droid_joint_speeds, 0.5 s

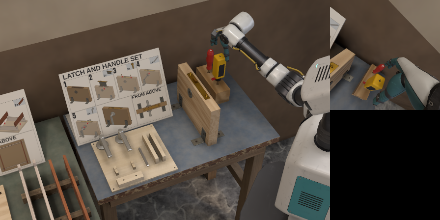R joints 34 49 69 27 -73 23, 502 -654 249, 0 0 -100, 76 -65 0, 96, tips 16 -11 123, 24 104 124, 6 104 125, -10 40 66, -22 39 59. Torso joints 401. Base. Camera 5 871 1498, 31 -63 -71, -90 -44 0

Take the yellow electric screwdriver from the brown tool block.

[-0.06, -0.10, -0.15, -0.08, 0.20, 0.01, 0.32, -0.001, 0.031, 0.001, 0.000, -0.026, 0.000, 0.000, -0.028, 0.000, 0.000, 0.000, 0.000, 0.000, 0.000, 0.000, 0.000, 0.000, 0.000, 0.000]
